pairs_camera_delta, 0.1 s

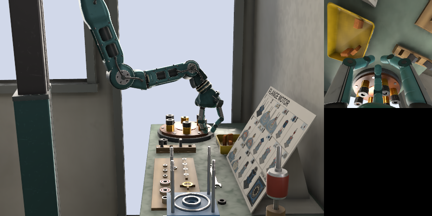R 178 82 1517, 2 97 23, -99 -1 13, 17, tips 0 -18 151, 14 8 151, -14 8 151. Camera 505, -2 -97 -23

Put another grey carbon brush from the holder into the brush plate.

position x=-50 y=+2 z=-6 rotation rx=-0.4 ry=+5.7 rz=+1.9 grip=+6 thumb thumb_x=+0 thumb_y=-2 thumb_z=+1 index index_x=+3 index_y=+2 index_z=+2 middle middle_x=-3 middle_y=+2 middle_z=+2
